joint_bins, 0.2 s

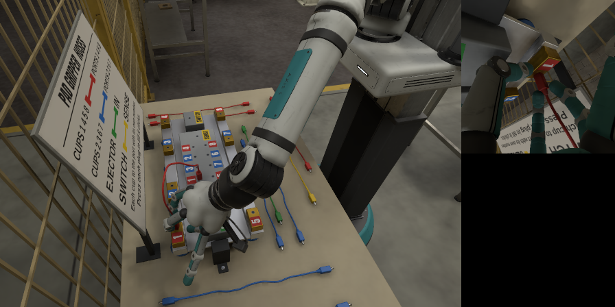R joints -41 64 65 -49 44 95, 707 397 116, 55 -21 -81, 76 -27 59, 32, tips 0 -24 147, 112 -37 129, 15 19 147, -14 20 146, -112 -36 130. Torso joints 806. Base. Camera 678 719 668, -16 -67 -73, -97 23 1

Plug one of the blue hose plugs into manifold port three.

128 126 129 129 129 126 57 128 128 128 128 128 128 128 128 128 128 128 127 128 128 128 128 128 128 128
